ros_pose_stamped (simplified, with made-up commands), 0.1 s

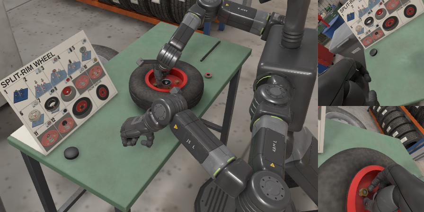R 478 10 82, 1 1 -100, 58 -82 0, 7, tips 15 31 124, 15 62 125, 6 44 74, -10 40 66, -21 39 60. L 372 421 169, 1 0 -100, -100 0 -1, 9, tips 18 -30 106, 18 -65 108, 6 -43 74, -10 -40 66, -22 -39 59. Base. Camera 42 1039 940, 29 -69 -66, -92 -39 0
right_pose: {position: {x: 0.4776, y: 0.0101, z: 0.0821}, orientation: {x: -0.953, y: -0.302, z: -0.006, w: 0.002}}
right_gripper: {position: 0.0071}
right_thumb: {thumb_x: 0.0151, thumb_y: 0.0310, thumb_z: 0.1241}
right_index: {index_x: 0.0153, index_y: 0.0624, index_z: 0.1249}
right_middle: {middle_x: 0.0063, middle_y: 0.0437, middle_z: 0.0741}
right_ring: {ring_x: -0.0098, ring_y: 0.0401, ring_z: 0.0661}
right_little: {little_x: -0.0213, little_y: 0.0393, little_z: 0.0599}
left_pose: {position: {x: 0.3719, y: 0.4211, z: 0.1693}, orientation: {x: -0.707, y: 0.707, z: -0.002, w: 0.002}}
left_gripper: {position: 0.0094}
left_thumb: {thumb_x: 0.0176, thumb_y: -0.0295, thumb_z: 0.1062}
left_index: {index_x: 0.0179, index_y: -0.0646, index_z: 0.1077}
left_middle: {middle_x: 0.0064, middle_y: -0.0433, middle_z: 0.0740}
left_ring: {ring_x: -0.0098, ring_y: -0.0404, ring_z: 0.0662}
left_little: {little_x: -0.0215, little_y: -0.0388, little_z: 0.0594}
base: {forward: 0.0000, left: 0.0000, turn_left: 0.000}

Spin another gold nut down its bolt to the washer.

right_pose: {position: {x: 0.4902, y: 0.0045, z: 0.0825}, orientation: {x: -0.954, y: -0.301, z: -0.005, w: 0.003}}
right_gripper: {position: 0.0069}
right_thumb: {thumb_x: 0.0152, thumb_y: 0.0312, thumb_z: 0.1246}
right_index: {index_x: 0.0153, index_y: 0.0624, index_z: 0.1259}
right_middle: {middle_x: 0.0068, middle_y: 0.0438, middle_z: 0.0740}
right_ring: {ring_x: -0.0099, ring_y: 0.0402, ring_z: 0.0660}
right_little: {little_x: -0.0211, little_y: 0.0388, little_z: 0.0595}
left_pose: {position: {x: 0.3719, y: 0.4214, z: 0.1690}, orientation: {x: -0.707, y: 0.707, z: -0.002, w: 0.002}}
left_gripper: {position: 0.0096}
left_thumb: {thumb_x: 0.0175, thumb_y: -0.0299, thumb_z: 0.1063}
left_index: {index_x: 0.0179, index_y: -0.0637, index_z: 0.1077}
left_middle: {middle_x: 0.0064, middle_y: -0.0433, middle_z: 0.0742}
left_ring: {ring_x: -0.0099, ring_y: -0.0403, ring_z: 0.0656}
left_little: {little_x: -0.0215, little_y: -0.0390, little_z: 0.0587}
base: {forward: -0.0001, left: 0.0002, turn_left: 0.000}
